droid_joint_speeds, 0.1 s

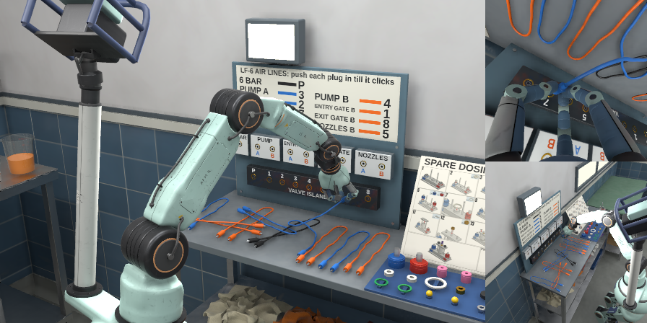R joints 5 28 85 25 28 -126, 665 -17 976, 52 14 -84, -22 98 2, 5, tips 0 -22 143, 0 1 144, -8 0 146. Torso joints 230. Base. Camera -728 -995 1677, 67 67 -32, 70 -71 -3

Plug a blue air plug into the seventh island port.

[-0.03, 0.16, -0.21, 0.00, -0.01, -0.01, 0.71, 0.000, 0.000, 0.000, 0.000, 0.000, 0.000, 0.000, 0.000, 0.000, 0.000, 0.000, 0.000, 0.00]
